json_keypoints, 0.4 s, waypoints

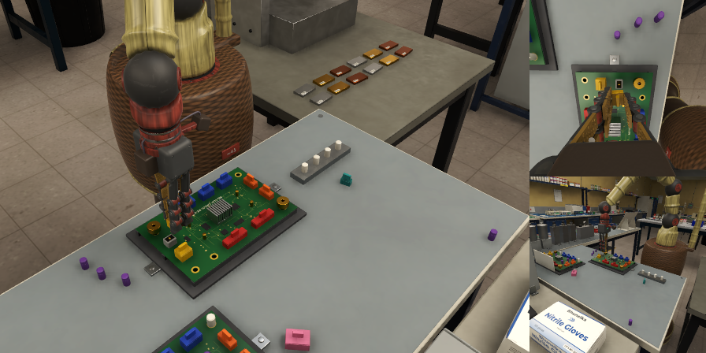R 430 -340 970, 0 2 -100, -100 -5 0, 21. Base. Camera 994 -690 1610, -53 55 -65, 71 70 1
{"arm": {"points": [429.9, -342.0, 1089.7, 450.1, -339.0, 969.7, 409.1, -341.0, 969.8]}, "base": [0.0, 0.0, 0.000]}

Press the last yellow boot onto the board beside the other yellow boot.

{"arm": {"points": [426.1, -358.5, 1072.6, 435.9, -357.7, 952.6, 415.6, -357.8, 952.6]}, "base": [0.2, 0.0, 0.000]}
